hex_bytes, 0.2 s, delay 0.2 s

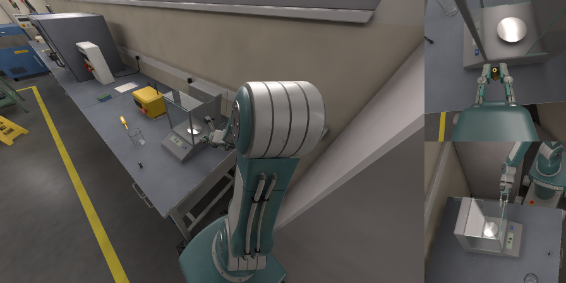R -45 505 510, -57 57 59, 72 0 69, 14. Camera 664, 0 72 69, 100 0 0

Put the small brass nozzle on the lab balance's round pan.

82882B8107C77F9837FFF
